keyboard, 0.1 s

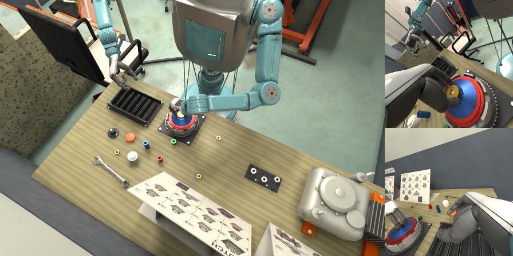R -278 801 622, 70 62 -37, -47 0 -88, 28, tips 15 17 124, 15 76 125, 6 43 74. L -59 877 505, 0 100 0, 81 0 -58, 27, tips 18 -24 124, 26 -67 126, 5 -64 124. Base. Camera 977, -1 90 44, 100 1 0

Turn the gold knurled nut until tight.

L> e3 x15
